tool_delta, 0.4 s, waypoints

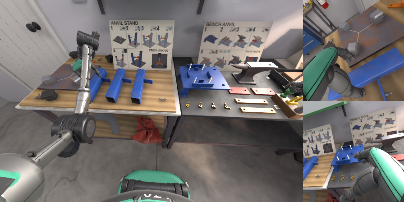R 401 209 164, -75 58 31, 30 -11 95, 96, tips 15 -12 123, 21 106 124, 4 106 125, -13 107 122, -28 104 102. L -347 350 475, 2 99 13, 100 -2 -6, 76, tips 15 -1 124, 24 -92 125, 7 -93 125, -10 -40 67, -21 -39 60. Base. Head 4 42. Camera 452, -1 78 63, 100 1 0

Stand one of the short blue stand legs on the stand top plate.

R500500500t500500500i500500500r500500500 L499500506500500500495t500495500i500502500m500503500r500500499l500500501
